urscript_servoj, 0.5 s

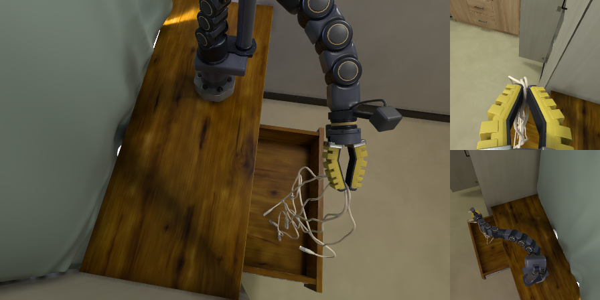R joints -58 7 13 21 91 -14 82, 479 321 1209, 86 21 -46, 23 -97 -2, 2. Camera 619 140 1622, -37 -6 -93, -15 99 0
servoj([-1.0209, 0.1182, 0.2202, 0.3660, 1.5886, -0.2391, 1.4228])
rq_move(249)

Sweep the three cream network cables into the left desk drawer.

servoj([-0.8682, 0.1740, 0.1674, 0.4273, 1.2391, -0.1795, 1.9145])
rq_move(244)
